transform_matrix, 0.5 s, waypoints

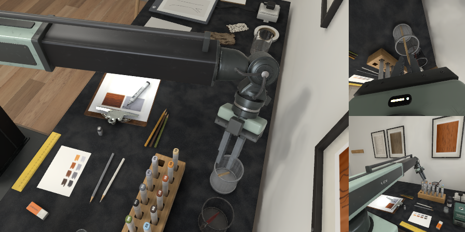R 902 44 891, -4 -50 -87, 95 -29 12, 20. Camera 862 -310 1534, -17 56 -81, 94 33 3
matrix: 0.307 0.951 -0.042 0.902 0.818 -0.286 -0.499 0.044 -0.486 0.119 -0.866 0.891; gripper: 0.020

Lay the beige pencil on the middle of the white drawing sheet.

matrix: 0.379 0.919 -0.109 0.904 0.878 -0.394 -0.272 0.013 -0.293 0.007 -0.956 0.868; gripper: 0.019
